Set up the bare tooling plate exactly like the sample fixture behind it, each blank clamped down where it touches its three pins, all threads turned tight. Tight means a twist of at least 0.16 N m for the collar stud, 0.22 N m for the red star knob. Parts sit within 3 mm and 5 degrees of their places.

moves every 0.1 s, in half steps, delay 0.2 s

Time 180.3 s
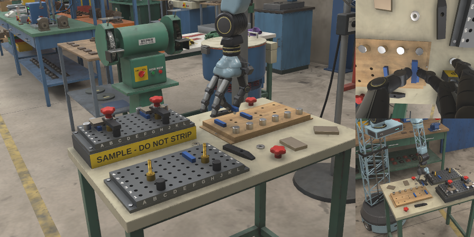C521 R537616580500600500413500450009t500482675i530595676m500514677r470599674e569439555

R412490402
R412490402
R412492402
R412494402
R412494402e467520409
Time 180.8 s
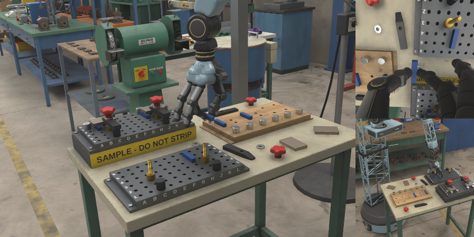C521 R516614557500600500413500450009t500482675i530595676m500514677r470595676e556440531

R412496400
R412498398
R412502402
R419520411
R431554421
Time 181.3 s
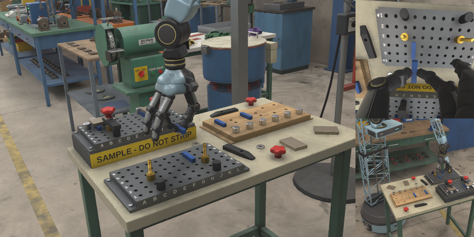C521 R491613528501600500413501450009t500482675i530595676m500514677r470595676e548445509

R447568439
R463560459
R478538479
R493520491
R498506498
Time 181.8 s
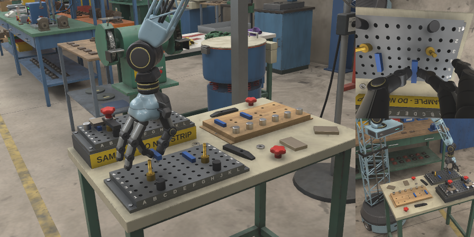C521 R474624510501600501413501450009t500482675i530595676m500514677r470595675e542463495

hold
hold
hold
R500506500
R500514500
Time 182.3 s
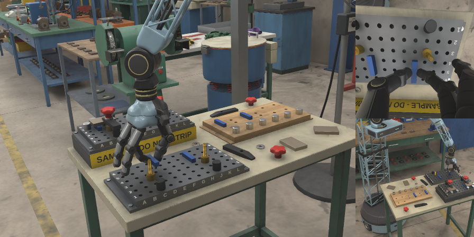C521 R473627509500600500413500450009t500482675i530595676m500514677r470595675e541466495

R502518500e495520493
R500516500
R500518500
R502520500
R502514500
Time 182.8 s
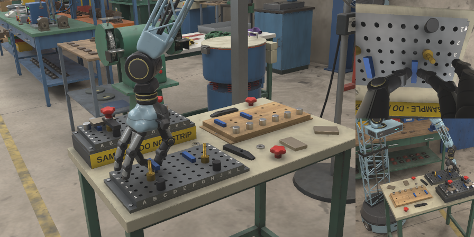C521 R473630509500600500413500450009t500482675i530595676m500514677r470595675e541469494

hold
hold
hold
Rt500505499m500492497
Rt500499500m500499500
Rm500501500
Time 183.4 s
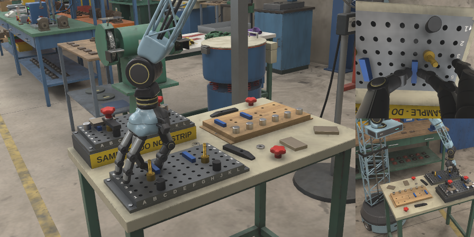C521 R473633508500600500413500450009t500482675i530595676m500514677r470595675e540471494

Rt500499500
Rt500499500m500501500
Rt500498500i500502499m500502500r500502499
Rt500495500m500504500
Rt500495500m500505500
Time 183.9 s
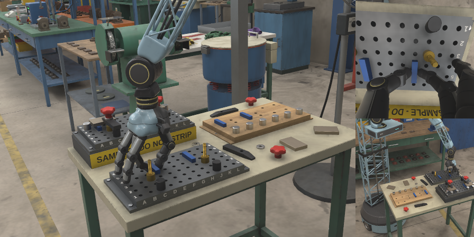C521 R473633508500600500413500450012t500481675i530595676m500516678r470595675e540471494

Rt500495500
Rm500503500
R500496502m500502500
R500488502
R505470509500506500500t500497501i500528482m500502500r500528482
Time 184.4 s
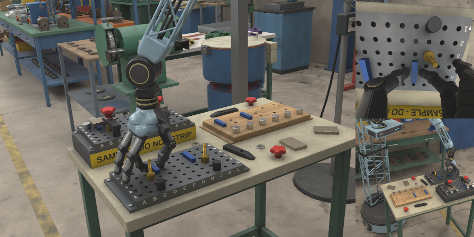C521 R473633508500600500413500450021t500476674i530597675m500520677r470597675e540471494

R518450520500518500500t500501500i500526483m500495499r500526484
R537440545500540500500t500499501i500523484m500501501r500523484
R559438572500564498500i500508493m500499500
R575440590498580498500t500505499i500499500m500494498r500499501
R580442597498586500500t500501501i500501499m500502501r500502499
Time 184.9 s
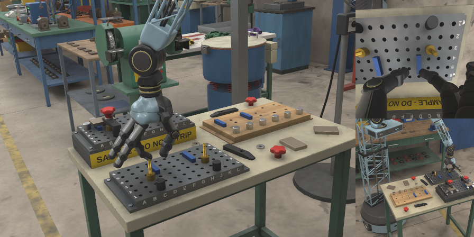C521 R476624513500600501407500463022t500475675i530621660m500520677r470621660e542461495

R582446599500588500500m500503501e523436525
R582448599500590498500t500499501
R580458597500590498500
R582478599500588498500
R584500601500588498500r500502498
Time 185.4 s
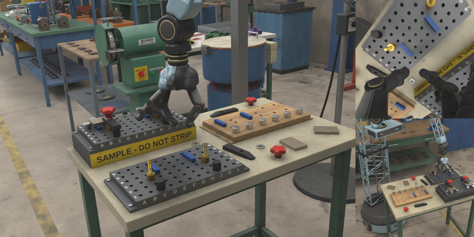C521 R495611535499600500405499530022t500475676i530624657m500521678r470624658e548443503

R582514599498588498500
R582522597500588500500e502518549
R582528599500586500500
R582532597500586500500
R582534599500588500500
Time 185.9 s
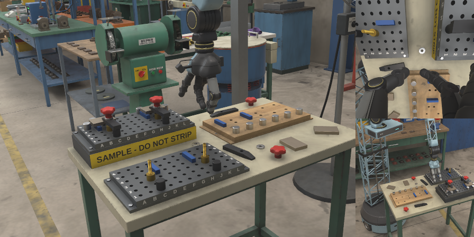C521 R516609560500600500457500590024t500475676i530625657m500522678r470623659e551440516

R582536599500588500500
R582536599502588500500e505544559
R580538597502586500500e505550557
R579540595502586500500e507554559
R570538584500574500500e509550556
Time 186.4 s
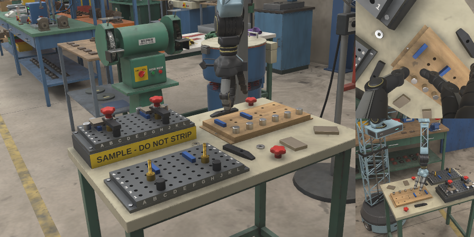C521 R539618589500600500543500590024t500475676i530625657m500522678r470623659e552450532

R553534561500554500500
R530522536502532500500
R514512516502516500500
hold
R502500502
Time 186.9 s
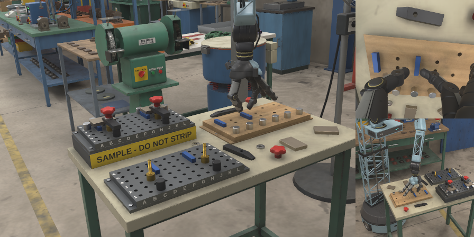C521 R554627607500600500585500552024t500475676i530625657m500522678r470623659e554461545

hold
hold
hold
hold
R500516500
R500530500
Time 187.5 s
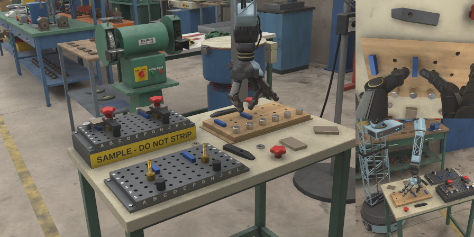C521 R555628608500600500586500550024t500475676i530625657m500522678r470623659e555462545

R502534500
R500528500
R500516498
hold
hold
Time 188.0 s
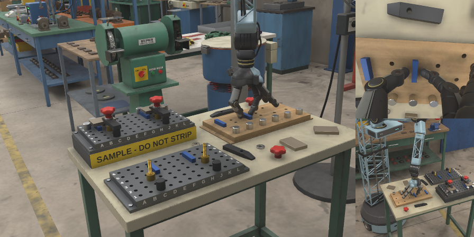C521 R555634608500600500586500550023t500476676i530625657m500522678r470623659e555467547

Rt500501500m500498500r500502498
Rt500505500m500495500
hold
R502502500m500495500
Rt500505500m500495500
Rt500502500m500497499
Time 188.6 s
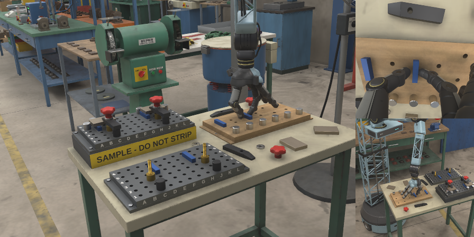C521 R555634608500600500586500550017t500479676i530625657m500519678r470622659e555467548

Rt500505498i500495504m500491496r500499500
Rt500509496i500493506m500486493r500496504
R502500500t500510496i500493506m500485494r500493506
R502488500t500510496i500492506m500485494r500493505
R500472500i500492506r500493505
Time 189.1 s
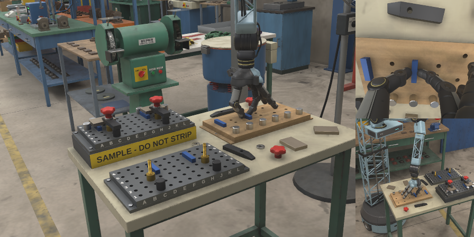C521 R555634608500600500587500550009t500482675i530620661m500514677r470618663e555467548

R498464500i500492506r500493505
R497466496i500492505r500493505e495478479
R481468477i500492505r500494504
R457468454i500492505r500497502
R433466427i500492505r500500499
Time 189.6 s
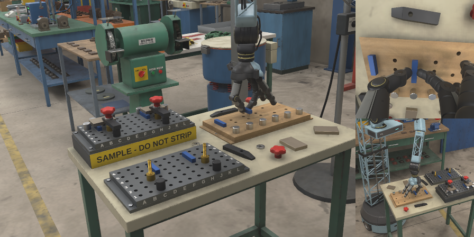C521 R555628608500600500586500550009t500482675i530608669m500514677r470608670e555462545

R417468407i500492504r500500499e468476401
R408472398i500495502r500499501e468484391
R408482396i500497501r500494503e471494394
R407488395i500496501e475502396
R407492395r500499500e479506398
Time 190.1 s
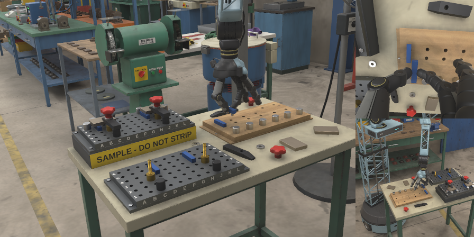C521 R535620586500600500587500550009t500482675i530598675m500514677r470606671e548455525

R407494395m500486495r500498501e483512399
R407494395r500496502e488512406
R407496395e490520406
R407496395e494522408
R407498395e497524415
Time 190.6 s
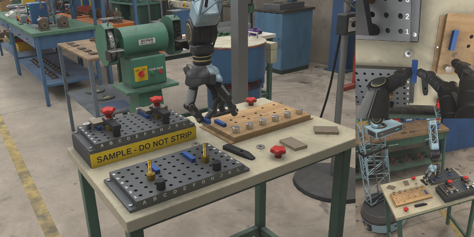C521 R511618559501600500587499550009t500482675i530594676m500514677r470599675e543457498

R406498397e498530421
R407502395e499536425
R407504395e501542432
R407506395e502546438
R408510396e503550444
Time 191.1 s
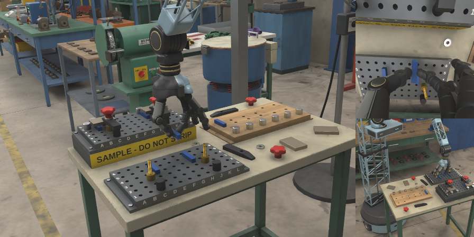C521 R487618532501600501587499550009t500482675i530594676m500514677r470597676e542465476

R410518400e501558460
R419530409498498502500e502568470
R438536430
R461536455
R480524479
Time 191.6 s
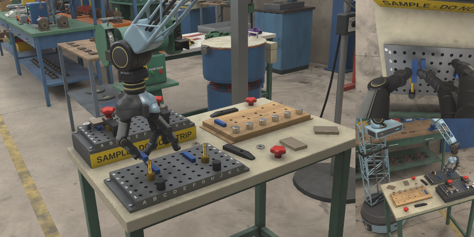C521 R464623506501600500586499551009t500482675i530594676m500514677r470597676e543480462

R491510493
hold
R500498500500500502500
hold
hold
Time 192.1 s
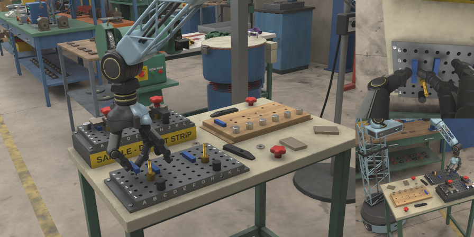C521 R460627501501600500586499551009t500482675i530594676m500514677r470597676e543488462

R500506502
R499512504502502502500
R502516502
R502514500
R502518500
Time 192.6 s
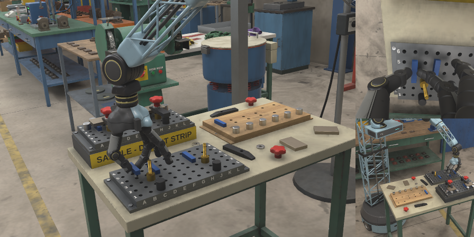C521 R460629502499600501587500550009t500482675i530594676m500514677r470597676e543489462

R500520502
R500514500
R500504500
hold
hold
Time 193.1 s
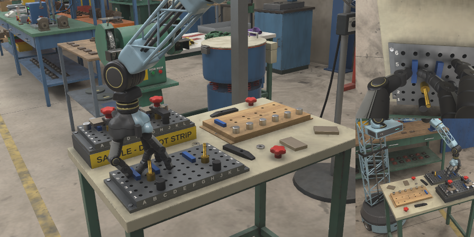C521 R460633502499600501587500550009t500482675i530594676m500514677r470597676e542492463

Rt500505498m500492497
Rt500499500m500499500
Rm500501500
Rt500499500
Rt500499500m500501500
R502502500t500499500i500502499m500502500r500502499
Rt500495500m500505500
Rt500495500m500506500
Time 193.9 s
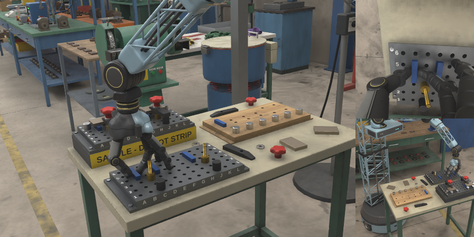C521 R460633502499600501587500550012t500480675i530594676m500516677r470597676e542492463

Rt500495500m500506500
Rt500496500
R500496500t500497500
R500488500t500497501i500529482m500503501r500526482
R505472509t500500501i500528482m500498500r500526483
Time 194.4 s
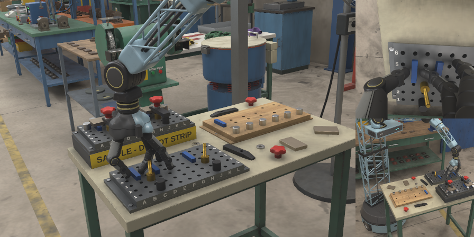C521 R460633502499600501587500550022t500476675i530596675m500521677r470598675e542492463

R516454520t500505499i500518489m500491497r500516489
R533450544t500501501i500509493m500500501r500509493
R555458574500500498500t500502499i500503498m500497499r500503498e500438516
R572470596t500498501i500504497m500505502r500504496e496446532
R577476605t500499501e496446544
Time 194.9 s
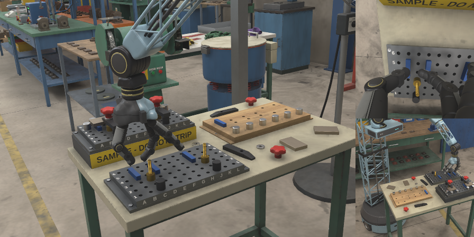C521 R465624508499600501587501550019t500477675i530622659m500519677r470622659e542483463

R579482605e497448554
R579484605e496456560
R580488603e498462562
R578488603e500466566
R579490605e501470573
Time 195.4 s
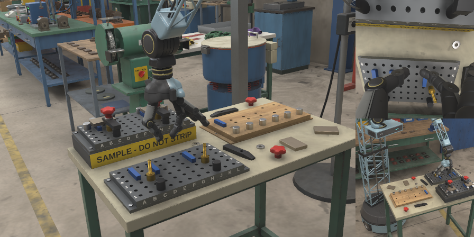C521 R485619535499600501587500550023t500475676i530623658m500522678r470624657e542469475

R579490607e502474577
R581496605e504480579
R580496603e506484581
R580500603e509486584
R579506605i500502498e511496588
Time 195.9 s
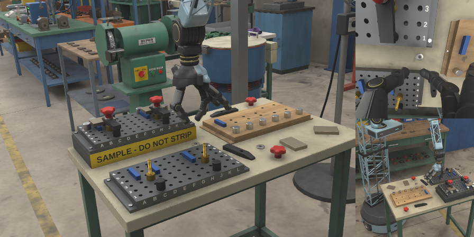C521 R503617559499600501587500550024t500475676i530623658m500522678r470624657e542461494

R576520600e511510588
R571538594e511526590
R559548574e508536576
R542542554
R524526531500500500500
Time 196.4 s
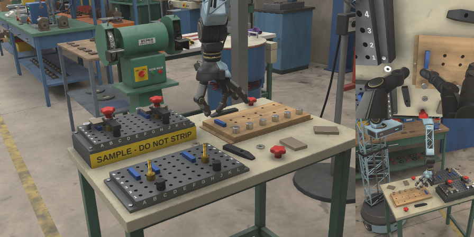C521 R523621585500600500587500550024t500475676i530623659m500522678r470624657e545461517

R512514514
R503504506
R500500502
hold
hold
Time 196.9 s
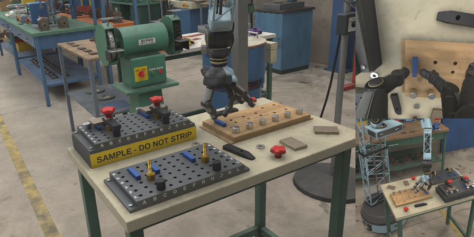C521 R529628593500600500586500550024t500475676i530623659m500522678r470624657e546466526

hold
R500514498
R500530498
R502534500
R502528500
R500514500
hold
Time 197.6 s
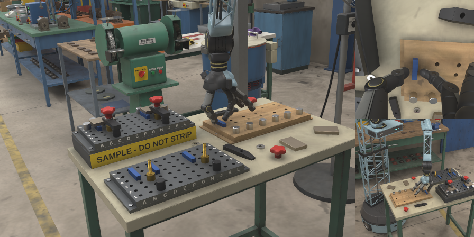C521 R529632593500600500586500550024t500475676i530623659m500522678r470624657e546470528

hold
hold
Rt500504500i500502498m500497500
Rt500505500m500495500
Rt500505500
Rt500505500m500495500
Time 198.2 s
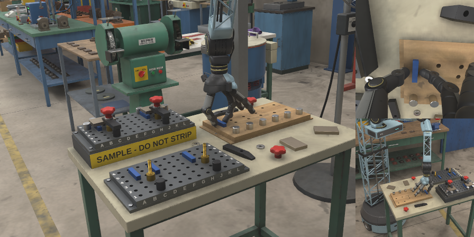C521 R529634593500600500587500550023t500476676i530623659m500522678r470624657e546471528

Rt500502499m500498499r500500501
Rt500505498i500501499m500492497r500499502
Rt500509497i500497502m500487495r500494505
Rt500511496i500493506m500483494r500493506
R500492500i500492506m500485494r500493506
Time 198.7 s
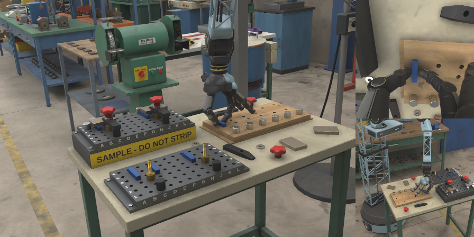C521 R529634593500600500587500550012t500481675i530622660m500516677r470625656e546471528

R500480500t500510496i500494504r500492506
R500468500t500511496i500495503m500485494r500492506
R500464500i500493504r500492506
R498466488i500492505r500492505e497478477
R492466467t500510496i500492505r500492505
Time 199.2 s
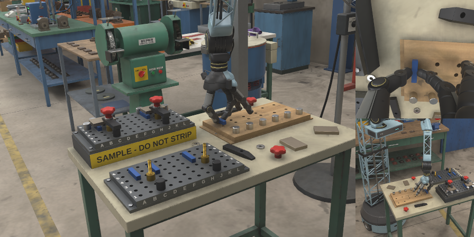C521 R529631593500600500587500550009t500482675i530611668m500514677r470614666e546468528

R482466439i500493504
R476470418r500494504
R474478404
R472486400i500497501r500496502
R472494400r500499500e492486420
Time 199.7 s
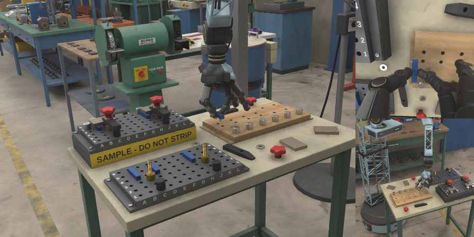C521 R526622582500600500587500550009t500483675i530601674m500515677r470604672e545459518

R472498402e492494420
R472502402i500497501r500499500e494498423
R472504402i500497501r500497501
R472512400
R472518402r500496502
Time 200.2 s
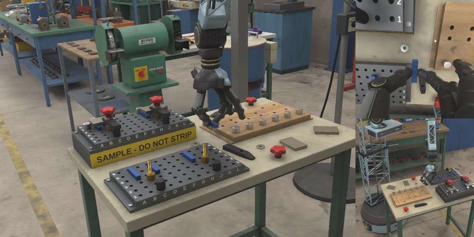C521 R519621556500600500587500550009t500483675i530597675m500515677r470601674e544455498

R477524414
R484524439
R490520465
R496510483
R499504494
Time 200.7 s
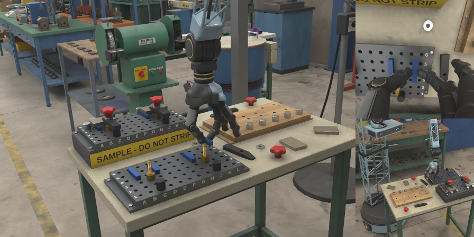C521 R513626534500600501587500550009t500483675i530595676m500515677r470596676e543458482

hold
hold
R500498500
hold
R500498500
hold
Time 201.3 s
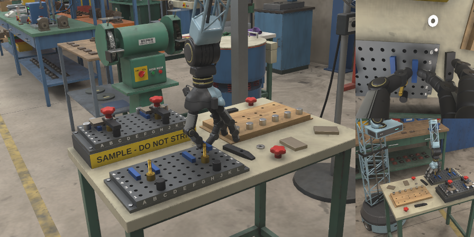C521 R512627531500600500587500550009t500483675i530595676m500515677r470595676e543459481

R500506500
R500512500e497516492
R500516500e497518492
R500516500e496518498
R500518500502500500500e496516503
R500518500
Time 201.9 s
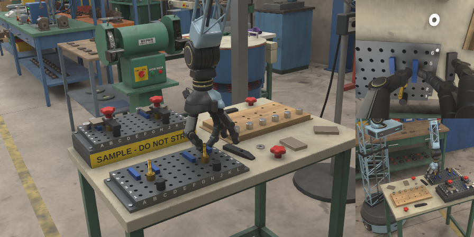C521 R512630531500600500586500550009t500483675i530595676m500515677r470595676e542461480

R500514500
R502506500
hold
hold
Rt500505498m500492497
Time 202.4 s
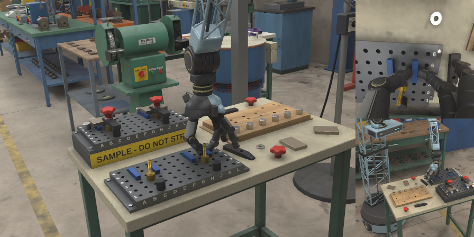C521 R512633531500600501586500550008t500483675i530595676m500515677r470595676e542464481

Rt500501500m500499500
Rt500499500m500501500
Rt500499500
Rt500499500m500501500
Rt500498500
Rt500495500m500504500
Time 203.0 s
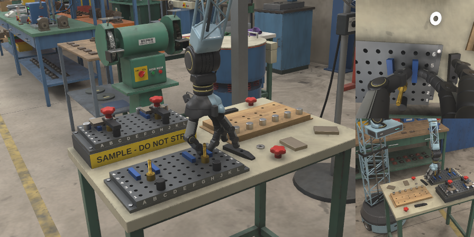C521 R512633531500600501586500550012t500482675i530595676m500517678r470595676e542464481

Rt500494500m500505500
Rt500494500m500505499
Rt500495500
R500496500m500501500
R500488500m500499500
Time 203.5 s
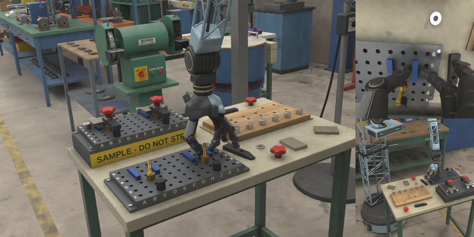C521 R512633531500600501586500550018t500478675i530595676m500520678r470595676e542464481

R507472507500498500500t500494501i500514493m500505501r500514492
R520454519500494500500t500496501i500520489r500520488
R543448540500488500500i500522487r500521487
R572458566500480500500i500516489r500516489e515440574
R594472583498474498500i500511491m500502500r500511491e517448603
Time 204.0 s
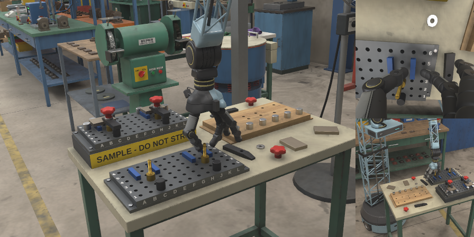C521 R514628533500600501585500552029t500472675i530605671m500524678r470605671e543459482

R601482590498472498500i500507494r500507494e521456622
R599488589498474500500i500505496r500505496e526462628
R598494585500474500500e534468631
R595496581500474498500e540474628
R591496578500476498500t500499500e547478625
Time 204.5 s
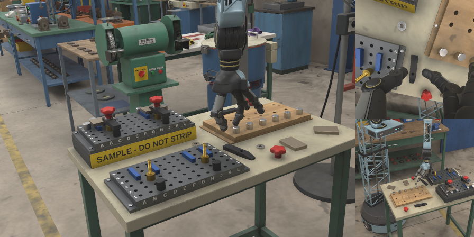C521 R534621550500600501574500568033t500471676i530622659m500527678r470623659e548445509

R591498578498476498500e551484621
R589502576498476500500e546494601
R587502576500476500500e540502582
R589504576500476500500e547506589
R596506583500474500500e562502603
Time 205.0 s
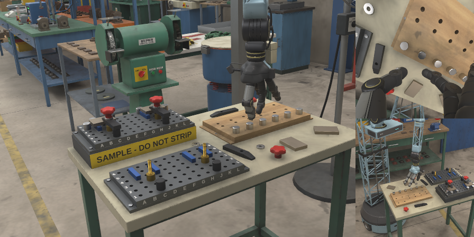C521 R557620571500600501556499583034t500470676i530625657m500528678r470625657e560440541

R601512590500474500500e569508606
R600516587500474500500e570514600
R582518571500478498500e562516583
R558522550500484498500e545520560
R535520529500492500500e526518536
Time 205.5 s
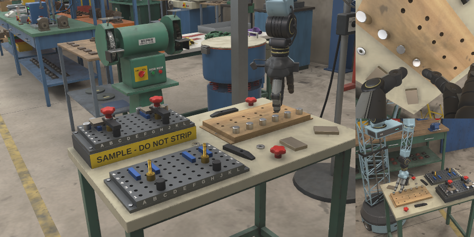C521 R582622593499600500536500593034t500470676i530625657m500528678r470625657e576442567

R516510514500496500500e512510518
R505502505e505502507
Re502500502
hold
hold
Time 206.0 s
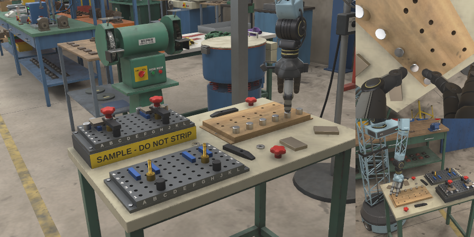C521 R593626603500600500525500597034t500470676i530625657m500528678r470625657e583445576

hold
hold
R498500498
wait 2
R500502500
R500518500
